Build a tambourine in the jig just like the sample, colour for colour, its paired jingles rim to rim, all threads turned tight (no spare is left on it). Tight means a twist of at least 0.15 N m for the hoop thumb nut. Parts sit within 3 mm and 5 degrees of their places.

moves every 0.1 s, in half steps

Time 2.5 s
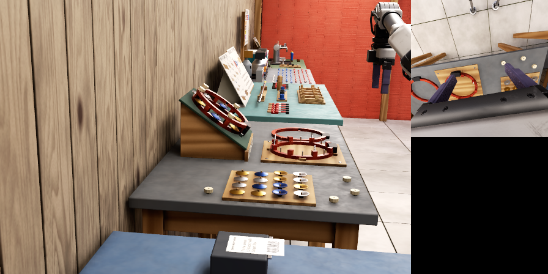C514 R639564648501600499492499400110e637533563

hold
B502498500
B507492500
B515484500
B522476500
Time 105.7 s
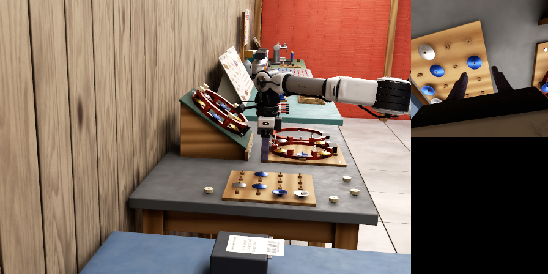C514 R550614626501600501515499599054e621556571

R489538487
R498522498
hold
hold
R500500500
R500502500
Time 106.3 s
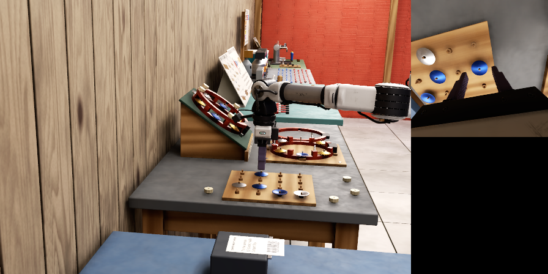C514 R548620624500600500515500599054e621559571

R500510500
R500520500
R500526500
R498526500
R500522502
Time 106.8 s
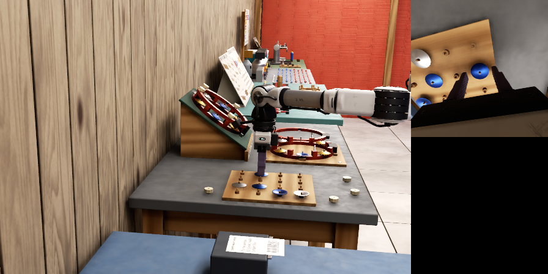C514 R548624623500600500515500599054e621561571

R500514500
R500506500
hold
R500500500500500502483
hold
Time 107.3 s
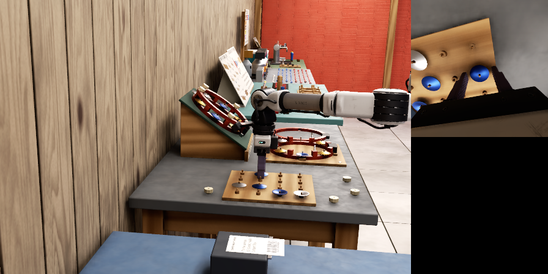C514 R548627624500600500515500599054e621562571

hold
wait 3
R500500500500500500496
hold
hold
R500484500
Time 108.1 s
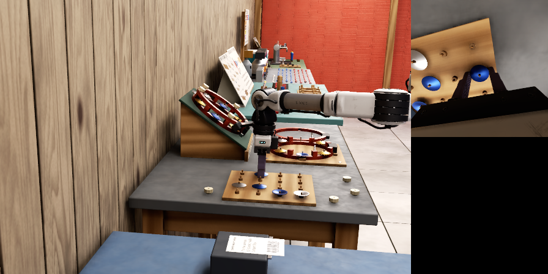C514 R548627624500600500515500599041e621562570

R502464502
R506440506
R513428515
R531440538
R553460562
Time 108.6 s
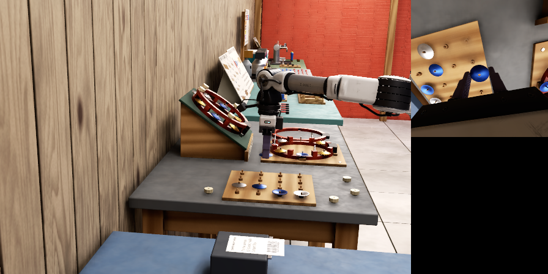C514 R553612629499600500515500599041e622554571

R564480576
R568494579e493492509
R568500583
R568502583
R568502581
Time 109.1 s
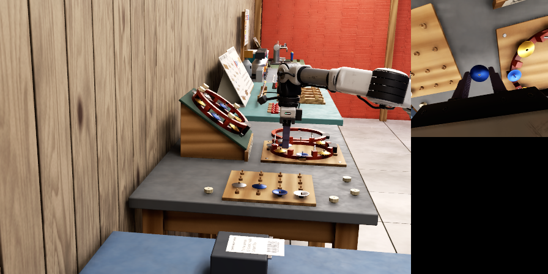C514 R571610651499600500515500599041e620550574

R568500581
R568500581
R566506575
R548528555
R527546534
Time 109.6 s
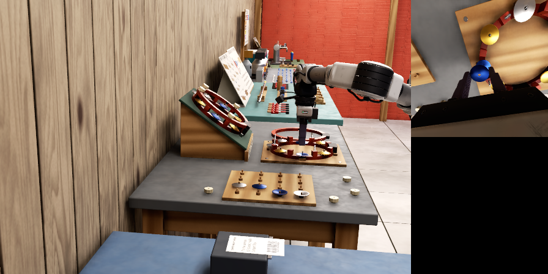C514 R586614670499600500515501599041e612547583

R511544515
R504532504
R500516500
hold
hold
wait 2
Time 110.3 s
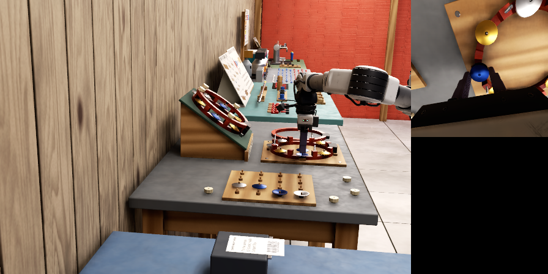C514 R587620671500600500515500599041e610550584

R500504500
R502508500
R502512500
R500512500
R500508500
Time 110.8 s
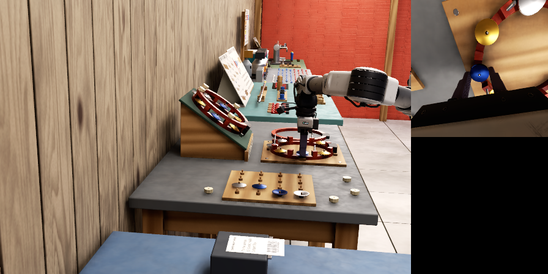C514 R587622671500600500515500599041e610551584

R500504500
hold
hold
hold
R500500500500500498513
hold
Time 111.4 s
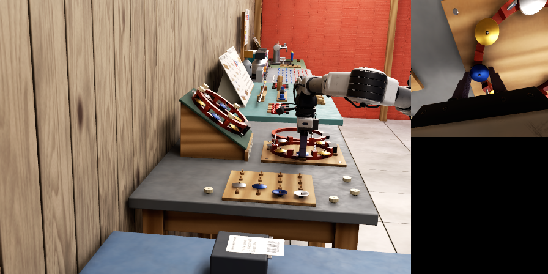C514 R587623671500600500515500599041e609551584

hold
hold
hold
hold
R500486500
R500464498
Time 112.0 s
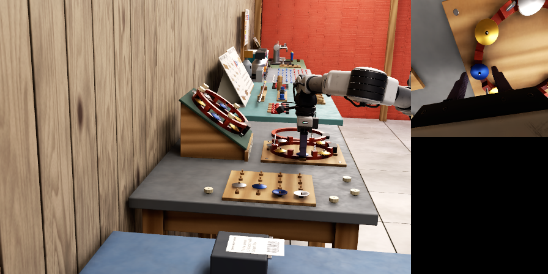C514 R587622671500600500515500599054e610551584

R495448484e519484483
R485444457e534486467
R475456430e549492452
R470478412e556506444
R467496402
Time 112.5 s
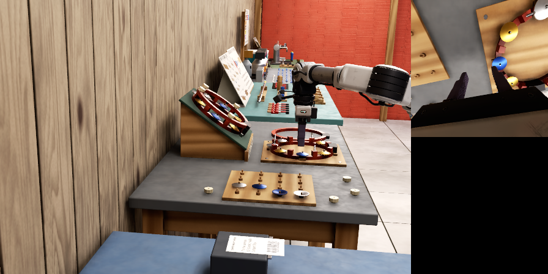C514 R582610655500600500515500599054e620549575

R465502398
R465500398
R467500400
R467500400498500502500
R465500400
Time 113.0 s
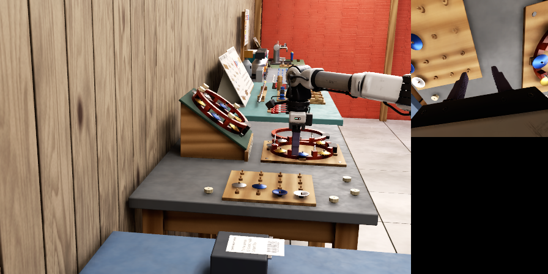C514 R572610628500600500515500599054e635553564

R465500400
R465500398
R465500398
R467500400
R465500400
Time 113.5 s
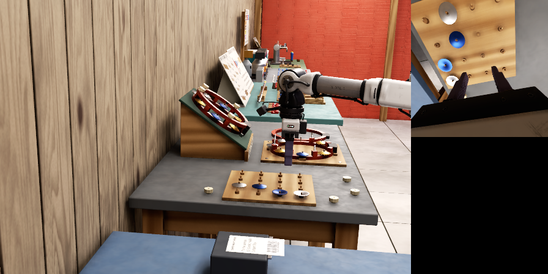C514 R563610600500600500515500599054e643555559

R465500400
R467510406
R472524418
R480534441
R490536469
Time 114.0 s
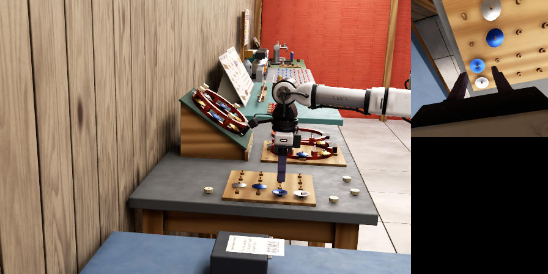C514 R556616579500600501515499599054e644559558

R495528488
hold
R500502500
hold
hold
R500512502
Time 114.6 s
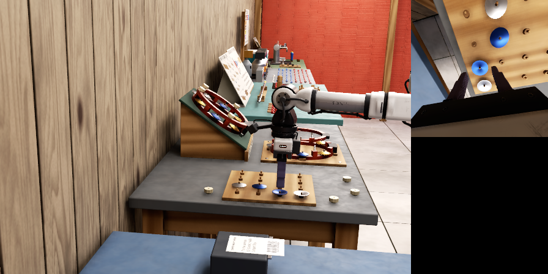C514 R556618579500600500515500599054e644561557

R500522502
R500528500
R500528500
R500522500
R500514500
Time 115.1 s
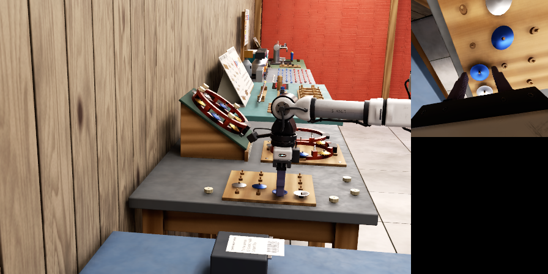C514 R556625579500600500515500599054e644564557

R500506500
hold
R500500500500500500483
hold
hold
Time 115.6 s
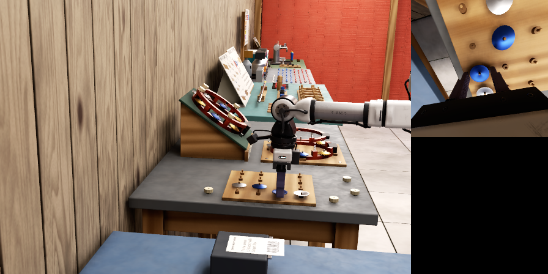C514 R556625579500600500515500599042e644565557

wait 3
R500500500500500500495
hold
hold
R500484500
R500464502
R503442512e496476504
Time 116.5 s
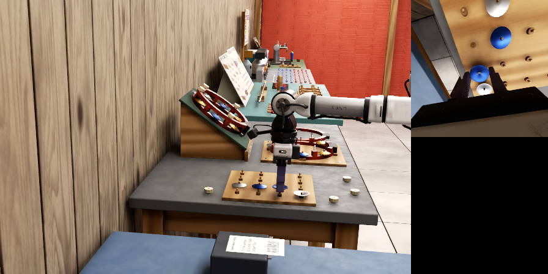C514 R556620579500600500515500599041e644563557

R508432529e500472504
R516446559
R524468586
R527488602
R530496606
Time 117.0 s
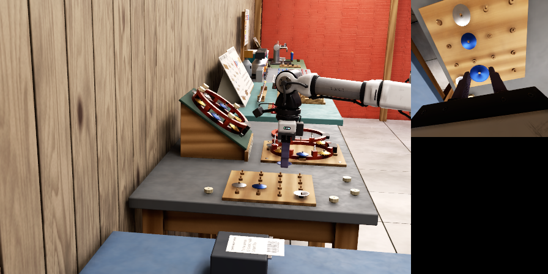C514 R561610599500600500515500599041e643556559

R530500606
R528500604
R528500606
R528500606
R530500604
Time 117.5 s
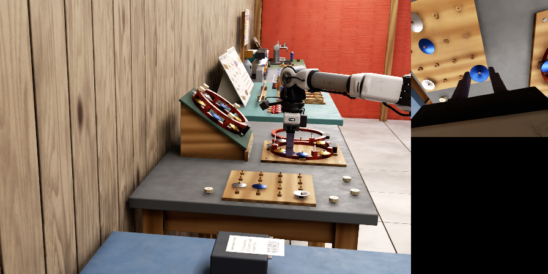C514 R569610628500600499515501599041e634553563

R530500604
R530500604e447494538
R528500604
R528502606
R530500606
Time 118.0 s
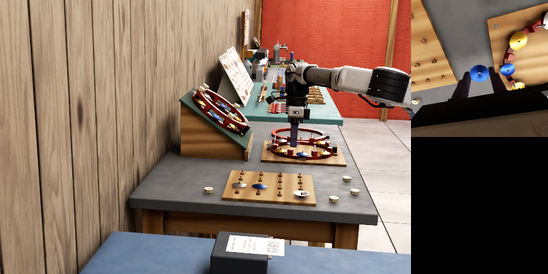C514 R576610653500600499515501599041e620550575

R530500604
R530500604502500500500
R530500604
R528500604
R528498606
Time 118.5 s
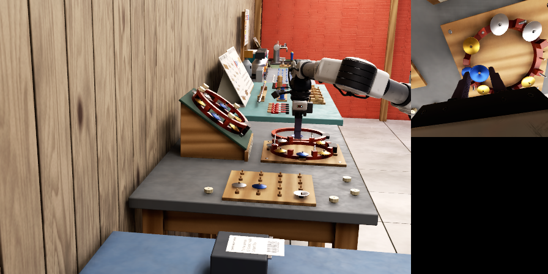C514 R584610684500600500515500599041e604546594

R530500606e450500590
R530500604e457502593
R530500604502500498500
R530500606
R527502600
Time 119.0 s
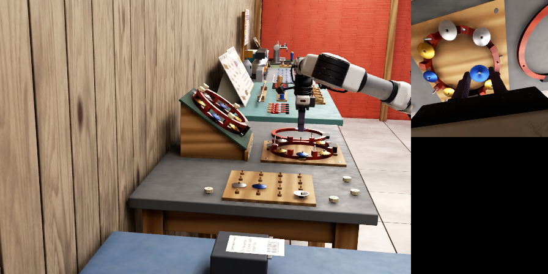C514 R591610710501600500514500599041e593545620

R522520579
R514536553
R506538526
R503530508
R500516500
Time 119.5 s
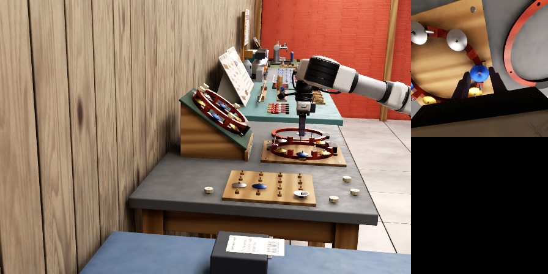C514 R595618723500600500515500599041e590548633

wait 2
R500500500
hold
R500502500
R500506500
R500510500
R500512500
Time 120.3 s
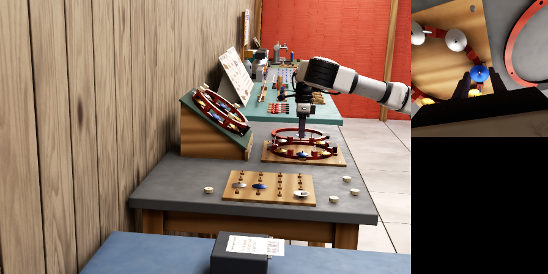C514 R594620723500600500515500599041e590549633

R500514500
R500516500
R500516500
R500514500
hold
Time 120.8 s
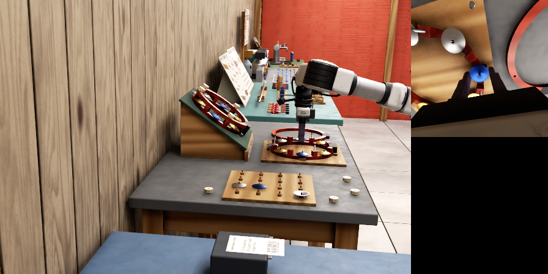C514 R594624723500600500515500599041e589551633

hold
hold
R500500500500500500513
hold
hold
hold
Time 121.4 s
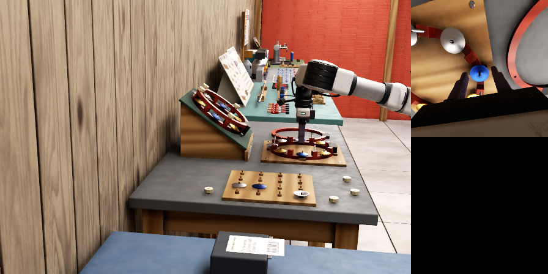C514 R594624723500600500515500599054e589551634

hold
hold
R500486500
R500462500
R493444484
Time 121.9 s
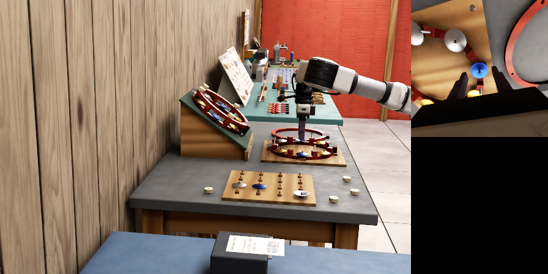C514 R594619723500600500515500599054e590549633

R483436459
R473450432
R465476410
R459496399
R456502397e527512404
